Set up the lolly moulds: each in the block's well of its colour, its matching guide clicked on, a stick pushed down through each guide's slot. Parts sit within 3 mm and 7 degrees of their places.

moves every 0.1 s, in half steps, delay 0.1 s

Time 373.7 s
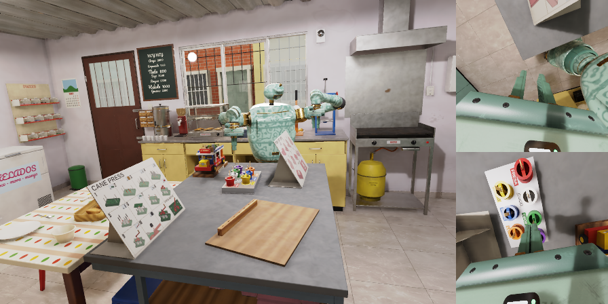C512 R506587656495598480403500525001e494547737 L654575730500600499438500579024e710536773

R498516502500502500500
R500518502
R500518502
R500516502
R500516500
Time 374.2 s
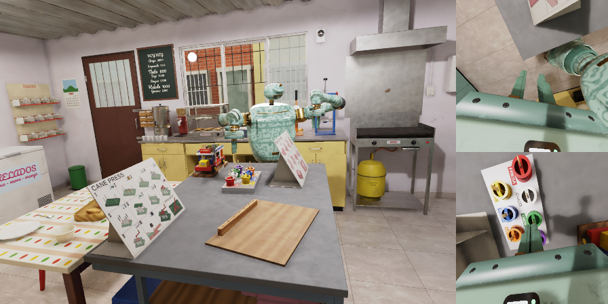C512 R506592656494598480403500526001e493550737 L654575730500600499438500579024e710536773

R500516500
R500510502
R500506502
hold
hold
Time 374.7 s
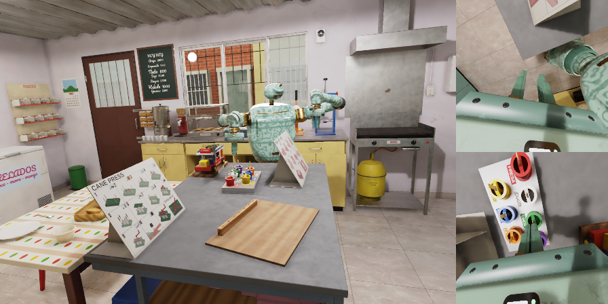C512 R506595656494598480403500526001e493551737 L654575730500600499438501579024e710536773

R500522502
R500540502
R500556500
R498568500
R498568500
